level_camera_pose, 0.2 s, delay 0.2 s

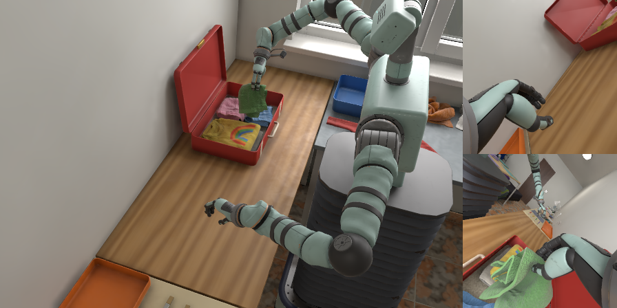R 143 962 1474, -9 96 -25, -32 -27 -91, 3, tips 9 34 103, 19 48 105, 4 52 106. L 2 1028 867, -31 92 23, 74 38 -56, 25, tips 12 -20 104, 18 -59 105, 3 -58 105. Base. Camera 1171, 3 67 75, 100 -4 0
R536741619491596475468473409003t500500500i500500500m500500500 L500757467469592523574538444025t500500500i500500500m500500500 B500500500

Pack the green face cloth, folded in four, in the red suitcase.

R536744619491596474468473409000t507527485i498483491m500488494
